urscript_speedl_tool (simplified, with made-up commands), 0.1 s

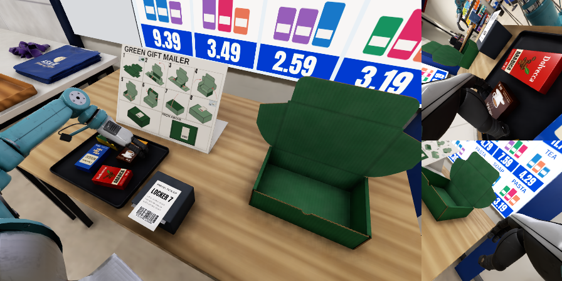R 494 398 42, 6 94 34, 15 -34 93, 42, tips 15 18 124, 21 75 126, 4 75 125. L -270 518 472, 9 97 24, -94 0 34, 76, tips 15 -1 125, 21 -92 125, 4 -92 125. Base. Head 34 45. Camera 542, 0 70 71, 100 0 0

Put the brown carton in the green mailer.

right: speedl(in_tool([0.000, 0.000, 0.000, 0.00, 0.00, 0.00]), a=5)
right: rq_move(144)
right: set_thumb([0.000, 0.000, 0.000])
right: set_index([0.000, 0.000, 0.000])
right: set_middle([0.000, 0.000, 0.000])
left: speedl(in_tool([0.000, 0.000, 0.000, 0.00, 0.00, 0.00]), a=5)
left: rq_move(88)
left: set_thumb([0.000, -0.060, 0.000])
left: set_index([0.000, 0.060, 0.000])
left: set_middle([0.000, 0.060, 0.000])
set_base([0.000, 0.000, 0.00])
set_head([0.00, 0.00])
